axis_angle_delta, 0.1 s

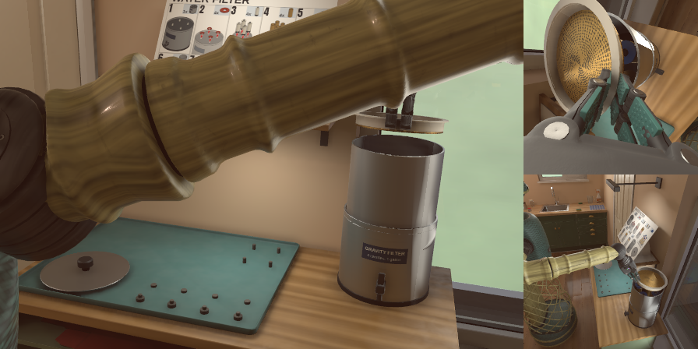R 828 -468 423, 51 6 -86, -86 -8 -51, 11. Base. Camera -293 -593 631, 89 33 -30, 36 -93 3

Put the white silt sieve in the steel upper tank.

position: -0.3 -0.1 -1.0; rotation: 0.04 1.00 0.00 0.8; gripper: 0.0
base: 0.0 0.0 0.0
